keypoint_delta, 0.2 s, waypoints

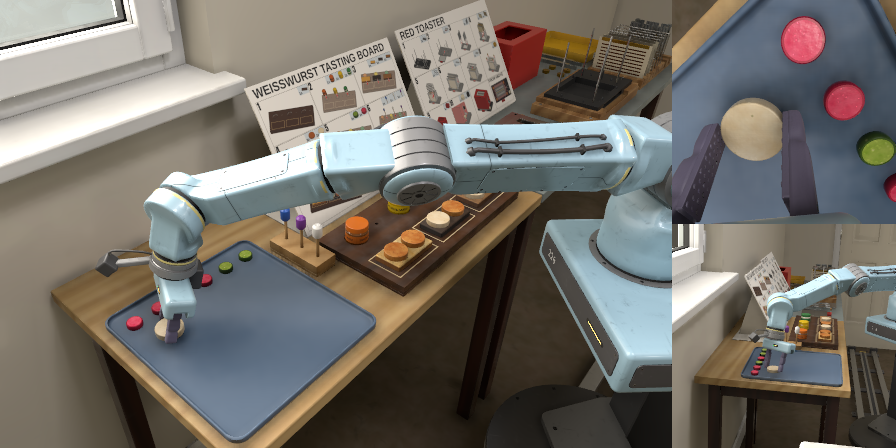R -264 618 634, -25 96 -11, -40 0 92, 42. Camera 647, 0 57 82, 100 0 0

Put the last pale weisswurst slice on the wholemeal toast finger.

R500499500498500504502500496
